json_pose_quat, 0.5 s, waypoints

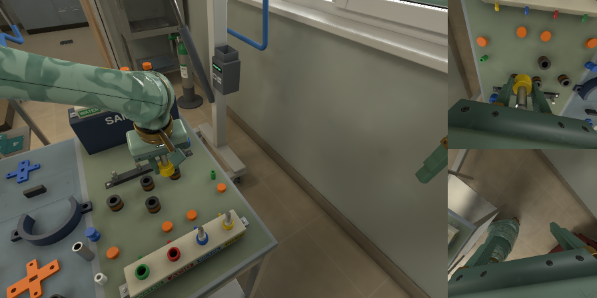R 405 -369 1079, 0 0 -100, -1 -100 0, 110. L 476 175 970, 12 7 -99, -48 88 0, 35. Base. Head 5 45. Camera 151 7 1365, 70 6 -71, 9 -100 0
{"right": {"position": [0.405, -0.369, 1.079], "rotation": [0.001, 1.000, -0.003, -0.001], "gripper": 0.110}, "left": {"position": [0.476, 0.175, 0.970], "rotation": [0.068, -0.245, 0.967, 0.018], "gripper": 0.035}, "base": [0.000, 0.000, 0.000], "head": [0.086, 0.785]}

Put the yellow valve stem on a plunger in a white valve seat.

{"left": {"position": [0.381, 0.017, 0.965], "rotation": [0.068, -0.187, 0.980, 0.014], "gripper": 0.024}}
